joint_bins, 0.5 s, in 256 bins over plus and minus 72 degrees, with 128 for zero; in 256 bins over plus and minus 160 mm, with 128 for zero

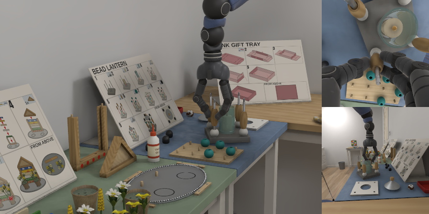R joints -28 118 10 119 -61 12 -29, 568 -566 105, -2 0 -100, -94 34 2, 14, tips 0 -20 176, 15 17 178, -15 17 178. Torso joints 643. Base. Camera 729 1198 538, 1 -97 -23, -100 -1 -2

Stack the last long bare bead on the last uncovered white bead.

126 128 128 128 130 127 128 0 128 128 128 128 128 128 128 128 128 128 128 128 128
